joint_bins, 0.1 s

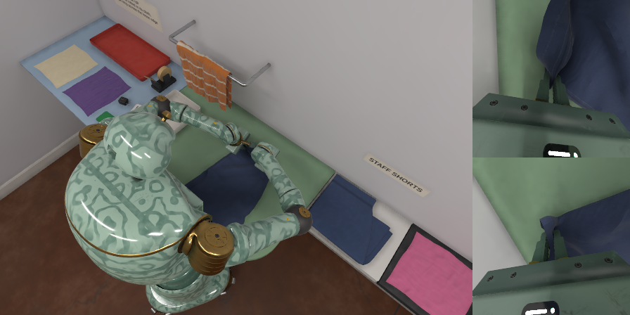R joints 69 27 -84 92 65 -84 3, 560 -98 28, 43 6 -90, -90 -1 -43, 12. L joints 73 19 -90 90 66 -86 14, 546 41 30, 44 -5 -90, -90 -2 -44, 9. Torso joints 318. Base. Camera -10 -400 1129, 38 34 -86, 66 -75 -1

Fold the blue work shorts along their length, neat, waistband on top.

129 127 128 126 131 128 126 15 129 127 128 126 131 128 126 13 128 128 128 128
